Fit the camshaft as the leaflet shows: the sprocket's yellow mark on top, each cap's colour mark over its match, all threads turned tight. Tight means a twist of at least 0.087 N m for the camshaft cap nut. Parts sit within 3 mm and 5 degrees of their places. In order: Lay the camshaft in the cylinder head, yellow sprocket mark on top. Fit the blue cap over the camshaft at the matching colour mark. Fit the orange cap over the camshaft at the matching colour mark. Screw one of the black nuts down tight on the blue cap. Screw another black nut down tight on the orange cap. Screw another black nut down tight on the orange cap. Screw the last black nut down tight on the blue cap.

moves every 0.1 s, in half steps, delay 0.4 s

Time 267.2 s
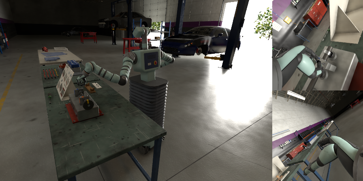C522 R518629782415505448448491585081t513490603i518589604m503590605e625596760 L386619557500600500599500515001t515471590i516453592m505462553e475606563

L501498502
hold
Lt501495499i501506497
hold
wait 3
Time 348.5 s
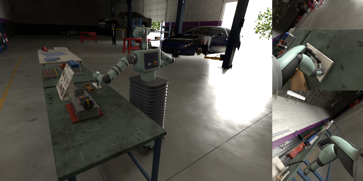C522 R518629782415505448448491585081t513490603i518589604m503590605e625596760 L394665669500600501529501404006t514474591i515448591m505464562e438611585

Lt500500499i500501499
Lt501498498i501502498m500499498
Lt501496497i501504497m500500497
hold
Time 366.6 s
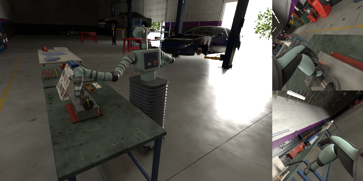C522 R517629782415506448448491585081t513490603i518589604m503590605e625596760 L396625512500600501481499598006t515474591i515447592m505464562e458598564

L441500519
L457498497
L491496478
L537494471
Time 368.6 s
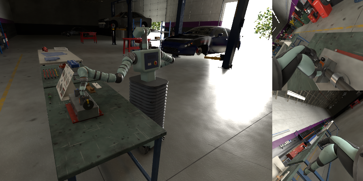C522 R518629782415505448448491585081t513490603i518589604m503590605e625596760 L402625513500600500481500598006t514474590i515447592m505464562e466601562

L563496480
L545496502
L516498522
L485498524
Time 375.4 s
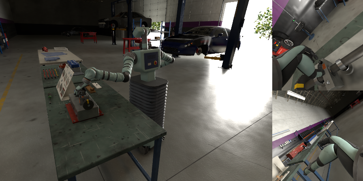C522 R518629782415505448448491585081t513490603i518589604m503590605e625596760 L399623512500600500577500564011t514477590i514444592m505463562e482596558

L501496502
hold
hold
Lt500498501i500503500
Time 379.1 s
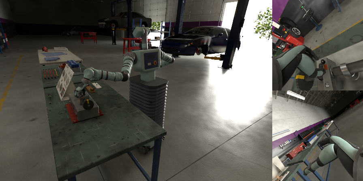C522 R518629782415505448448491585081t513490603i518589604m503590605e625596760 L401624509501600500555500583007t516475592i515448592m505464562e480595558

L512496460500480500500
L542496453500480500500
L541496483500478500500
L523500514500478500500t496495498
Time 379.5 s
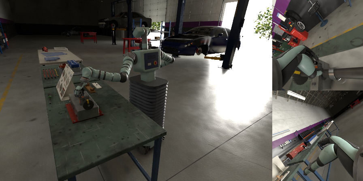C522 R518629782415506448448491585081t513490603i518589604m503590605e625596760 L396625515500600500542500591006t515474590i515447592m505464562e476597559

L482502537500480500500
L452498541499480498500t500499500
L460496513499480498500
L486496481500480500500
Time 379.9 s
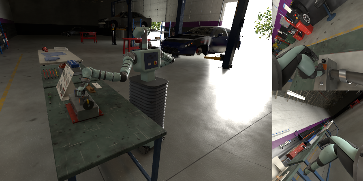C522 R518629782415505448448491585081t513490603i518589604m503590605e625596760 L402625510500600500526500597007t515475591i515448592m505464562e476596558

L527496466500480500500
L555496468500480500500
L544496494500480500500
L521500519499478498500
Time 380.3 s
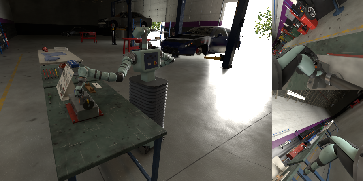C522 R518629782415506448447491585081t513490603i518589604m503590605e625596760 L395625514501600500511500599005t515473590i515447592m505464562e469597560

L480500529500480500500t494497499
L445498526500480500500
L458496501500484500500
L489496478500492500500
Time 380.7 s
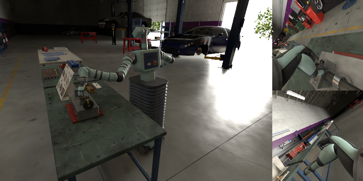C522 R517629782415506448448491585081t513490603i518589604m503590605e625596760 L402625511501600500495500600007t518475591i515448592m505464562e469597560

L535496472498496501500
L563494480
L547496502
L517498520
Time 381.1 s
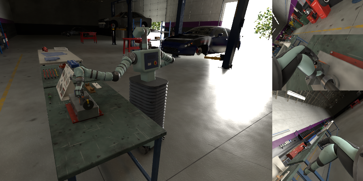C522 R518629782415506448447491585081t513490603i518589604m503590605e625596760 L395625513501600501482499598005t514473591i515447592m505464562e459597563

L485498524e489500504
L466498517
L461498510
L466498505
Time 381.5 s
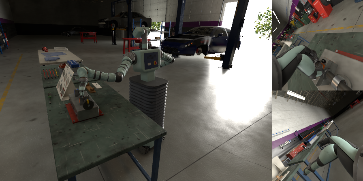C522 R518629782415505448448491585081t513490603i518589604m503590605e625596760 L403625512500600500481500598006t515474591i515448592m505464562e466599561

L479498492
L497496478
L520496477
L535496485
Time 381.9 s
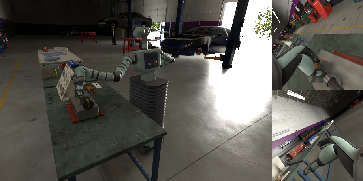C522 R518629782415505448447491585081t513490603i518589604m503590605e625596760 L397625514500600500480500598007t514473591i514444593m505464562e462598562

L541496491
L539498496
L528498508
L511498520t498496498
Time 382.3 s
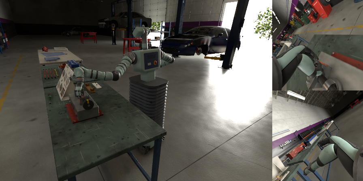C522 R518629782415505448448491585081t513490603i518589604m503590605e625596760 L397625511500600500481500598005t514473591i515448592m505464562e460595562

L501498516t500499499
hold
hold
hold
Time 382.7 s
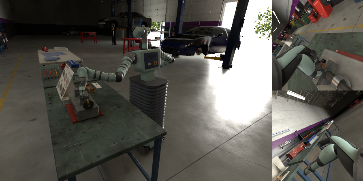C522 R518629782415505448448491585081t513490603i518589604m503590605e625596760 L403625512500600500481500598006t514474591i515448592m505464562e466598561

hold
hold
hold
L494498500500498500500
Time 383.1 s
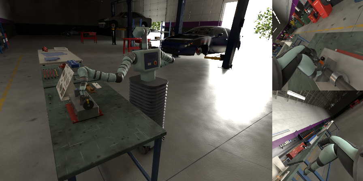C522 R518629782415505448448491585081t513490603i518589604m503590605e625596760 L403625513500600500481500598005t514473590i515448592m505464562e467599562

L487498498500496500500
L484498497500496500500
L484498497501496502500
hold
L499496498500500500500
L502496499
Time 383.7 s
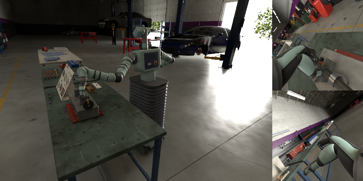C522 R518629782415505448448491585081t513490603i518589604m503590605e625596760 L402625513501600500479500598005t514473590i515448592m505464562e465599562

hold
Lt500499501i500503500
L500498500500498500500t500497501i500505500
L500498500500496500500t500496500i500505500
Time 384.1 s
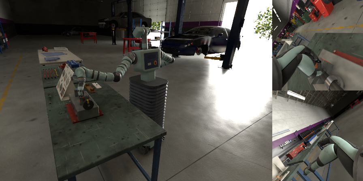C522 R518629782415505448448491585081t513490603i518589604m503590605e625596760 L399625513500600500478500597005t514473590i515448592m505464562e462598562

Lt500496500i500501500
L503496501500502500500t501497498i501505497
Lt502489493i503513492m500500498
L502498499500506500500t503482487i504519486m500500497
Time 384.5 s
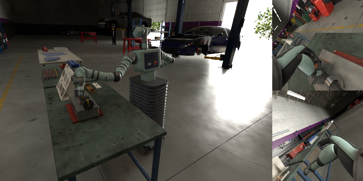C522 R518629782415505448448491585081t513490603i518589604m503590605e625596760 L399625513500600500477500597002t514472591i515450592m505464562e462598562

L500496500500524500500t503482488i505519486
L500496500500542500500t502485491i503515490m500500497
L500496500501550502500t501490494i503512493
L499496498501552502500t501489493i503513492m500500497
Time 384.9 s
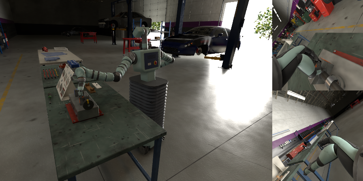C522 R518629782415505448448491585081t513490603i518589604m503590605e625596760 L399625513500600500478500597000t515470590i515451592m505464561e462598562

L499496498500554500500t501488493i503514491
L498496501500554500500t500485492i503515491m500500497
L498498501500552500500t500484491i503516490
L500498500500552500500t500483490i504517488m500500498
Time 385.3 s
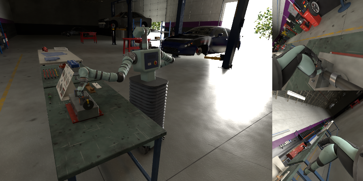C522 R518629782415505448448491585081t513490603i518589604m503590605e625596760 L400625512500600500509500600000t516470590i515452592m505464558e469598560

L498498501500552500500t501481488i504519486m500499498
L498498501500550500500t501480486i505521484
L498498501500532500500t501479485i505522483
Li505522482
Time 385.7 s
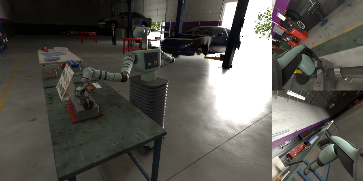C522 R518629782415505448448491585081t513490603i518589604m503590605e625596760 L399625512500600500548500588000t516470590i515452592m505463554e478597558

hold
hold
L499498503
hold
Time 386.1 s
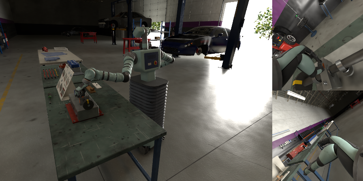C522 R518629782415505448448491585081t513490603i518589604m503590605e625596760 L399625512500600500571500571000t517470591i515452593m505463553e481597558

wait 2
Lt499486492i503515490
Lt500497499i501503499
Lt500501500i500499500
Lt500502500i499498500
L499500503t500503500i499498500
Lt500503500i500498500
Lt499507500i499493499m500501503
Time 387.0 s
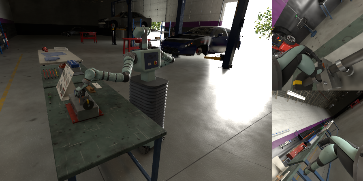C522 R518629782415505448448491585081t513490603i518589604m503590605e625596760 L399625512500600500571500571000t517470591i515452593m505462553e481596558

Lt498505500i499494499m500501506
Lt498503500i500497499m500501506
Lm500500505
Lm500500504
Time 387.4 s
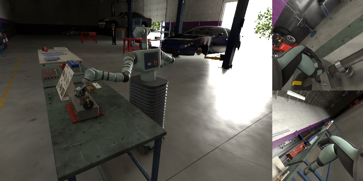C522 R518629782415505448448491585081t513490603i518589604m503590605e625596760 L399625512500600500571500571004t517473591i515449593m505462553e481597558

L500496500
L500492500
L500486500
L501482502
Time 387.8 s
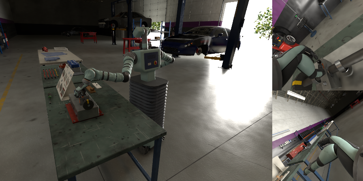C522 R518629782415505448448491585081t513490603i518589604m503590605e625596760 L399625512500600500571500571011t515477591i514444592m505464559e481597558

L503478501
L502476499
L500480500
L500488500
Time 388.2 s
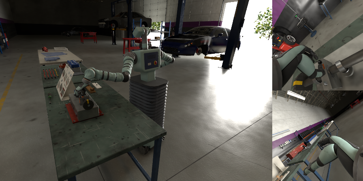C522 R518629782415505448448491585081t513490603i518589604m503590605e625596760 L399624512500600500571500571011t515478591i515444592m505464562e481596558

hold
L500496500
hold
hold
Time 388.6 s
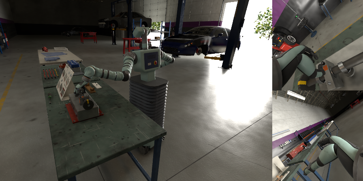C522 R518629782415505448448491585081t513490603i518589604m503590605e625596760 L399620512500600500571500571011t515478591i515444592m505464562e481594557

L496486520499502504500
L490476541497510509500
L486468561494528513500
L485466576490546516500
L484468587488556516500
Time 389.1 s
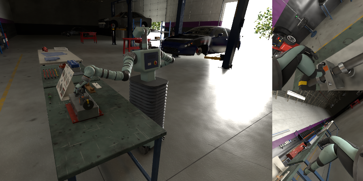C522 R518629782415505448448491585081t513490603i518589604m503590605e625596760 L399619512500600500571500571011t515478591i515444592m505464562e481593557

L484472593488558514500
L485478597485560511500e510526512
L484482600484560509500
L485486604484560509500
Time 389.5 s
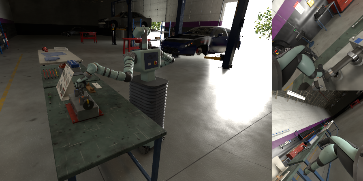C522 R518629782415505448448491585081t513490603i518589604m503590605e625596760 L395613527489599495586512550011t515478591i515444592m505464562e486596557

L486492607483560507500
L485494612483560505500e485516507
L487498616480558504500
L489504617482556502500
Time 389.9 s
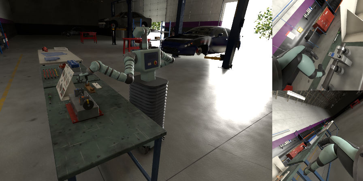C522 R518629782415505448448491585081t513490603i518589604m503590605e625596760 L391609548478597491597523507011t515478591i515444592m505464562e489601560

L489506617482556497500
L490510619482554495500e455492498
L492514618484550495500e446494503
L493518616486548494500e440492504
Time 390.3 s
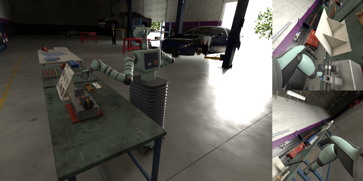C522 R518629782415505448448491585081t513490603i518589604m503590605e625596760 L388608573469594488589524462011t515478591i515444592m505464562e487604561

L495522615487546494500e433488509
L495524615489542491500e428484511
L497526614490540488500e421482517
L498532612494536487500e420488526
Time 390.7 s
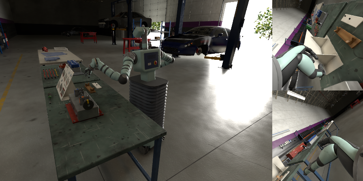C522 R518629782415505448448491585081t513490603i518589604m503590605e625596760 L386611599467594487568514428011t515478591i515444592m505464562e477602561

L498534612496530489500
L499538609498522488500
L501542607502512487500
L501546607506506486500e435514552
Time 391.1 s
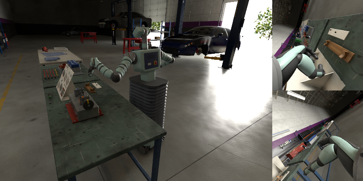C522 R518629782415505448448491585081t513490603i518589604m503590605e625596760 L385618624471595489543503410011t515478591i515444592m505464562e461599563

L502548604506502486500e442526561
L505552599508500485500e450534566
L506558597508500485500e459544570
L507564594507500483500e467552576
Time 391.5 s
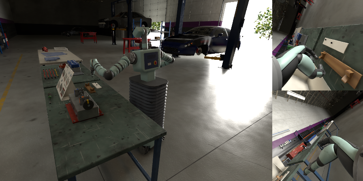C522 R518629782415505448448491585081t513490603i518589604m503590605e625596760 L385627648479597492531498405011t515478591i515444592m505464562e445597571

L507566588507500483500e480554576
L507562569506500487500e493550563
L507552548506500492500
L504532524
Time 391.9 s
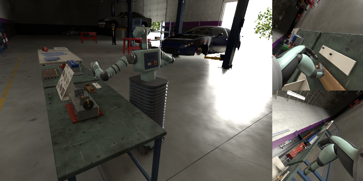C522 R518629782415505448448491585081t513490603i518589604m503590605e625596760 L386640670491599496531499405011t515478591i515444592m505464562e433604585

L502510506
L502502499500500500500
hold
L499498498
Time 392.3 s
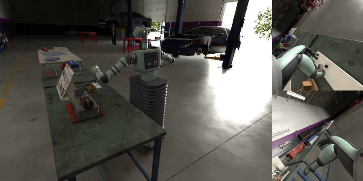C522 R518629782415505448448491585081t513490603i518589604m503590605e625596760 L387653684500600500530500405011t515478591i515444592m505464562e430615599

hold
hold
hold
hold
hold
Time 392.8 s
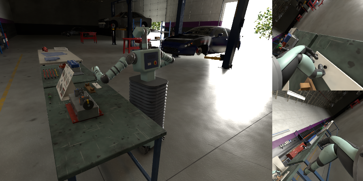C522 R518629782415505448448491585081t513490603i518589604m503590605e625596760 L387654684500600500530500405011t515478591i515444592m505464562e431616600

L501498497
hold
L501496497
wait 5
L499504498500490500500
L497512497500480500500
L494520496500470500500
L492526496502464499500
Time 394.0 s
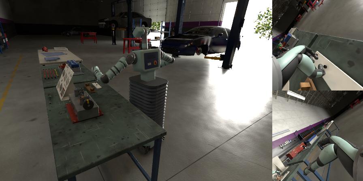C522 R518629782415505448448491585081t513490603i518589604m503590605e625596760 L387654684500600500530500405011t515478591i515444592m505464562e431616600

L494528496501468502500
L497526497501476502500
L499524498500486500500
L499522498500494500500
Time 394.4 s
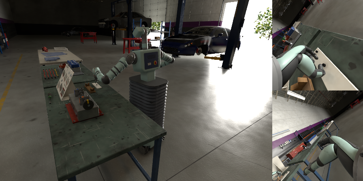C522 R518629782415505448448491585081t513490603i518589604m503590605e625596760 L386658684500600500547500412011t515478591i515444592m505464562e433618600

L501512497
hold
Li500499500
Lt499500500
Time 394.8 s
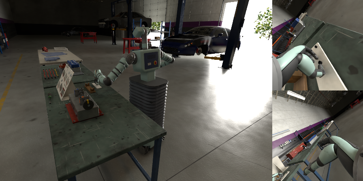C522 R518629782415505448448491585081t513490603i518589604m503590605e625596760 L385664683500600500560500420011t515478591i515444592m505464562e436623602

Lt500497500i500503500
Lt500495500i500504501
Li500504501
Li500505500
Li501505500
Lt500499500i501505500
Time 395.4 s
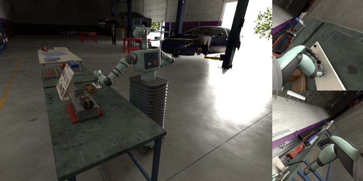C522 R518629782415505448448491585081t513490603i518589604m503590605e625596760 L385665683500600500560500420009t514476591i515445591m505464562e437623602

Lt500498500i501504501
Lt500501500i499500500
Lt500499498i500502498m500500499
Lt501497497i501503497m500500497
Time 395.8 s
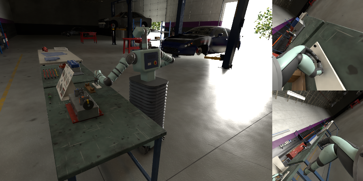C522 R518629782415505448448491585081t513490603i518589604m503590605e625596760 L385665683500600500560500420002t515472591i515451591m505464562e437623602

Li501503498
Lt501495499i501504499m500500497
Lt500496499m500500497
hold
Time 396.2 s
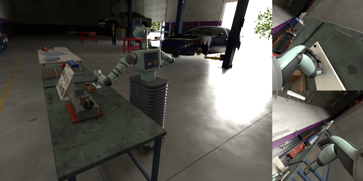C522 R518629782415505448448491585081t513490603i518589604m503590605e625596760 L385665683500600500560500420002t515472590i516453591m505464561e437623602

L500498500t500495498i500505498m500500497
hold
hold
Lm500499498
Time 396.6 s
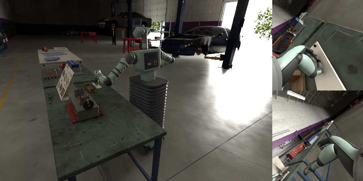C522 R518629782415505448448491585081t513490603i518589604m503590605e625596760 L385665683500600500560500420001t515472590i516453591m505464557e437623602

hold
hold
hold
hold
hold
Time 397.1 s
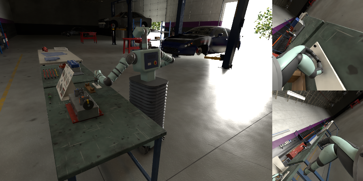C522 R518629782415505448448491585081t513490603i518589604m503590605e625596760 L385665683500600500560500420001t515472590i516453591m506463554e437623602

L501482497
L499460496
L494438487499500503500e486480490
L488420476497500505500
L483410459497500509500
L478406444496500514500
L477408436496500514500
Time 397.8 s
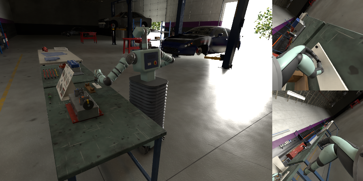C522 R518629782415505448448491585081t513490603i518589604m503590605e625596760 L385661683500600500560500420001t515472590i515453591m506463553e436622601

L477412430494500514500e499448450
L477416423495500516500e509452451
L479420421495498516500e518456450
L483424415495496516500e525462452
